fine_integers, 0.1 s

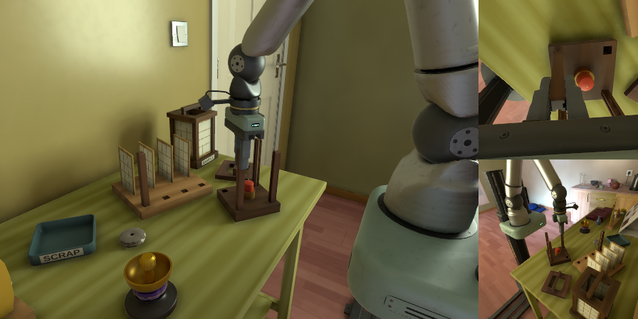R 421 34 155, 0 0 -100, 81 -59 0, 15. Base. Camera 122 605 442, 43 -81 -40, -87 -49 4
42125,3391,15475,28010,14219,50,1477,0,0,0

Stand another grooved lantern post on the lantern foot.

42070,3474,14275,28008,14220,38,0,2,-18,0
